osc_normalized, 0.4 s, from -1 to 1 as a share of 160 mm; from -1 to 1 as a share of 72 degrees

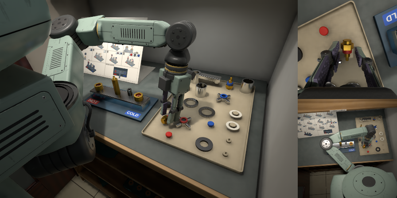R 515 -90 38, -18 7 -98, 36 93 0, 36. Base. Camera 154 -286 403, 65 48 -59, 55 -83 -9

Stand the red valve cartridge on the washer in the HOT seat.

[-0.002, -0.002, -0.048, 0.000, 0.000, 0.000, 0.40, 0.000, 0.000, 0.000]
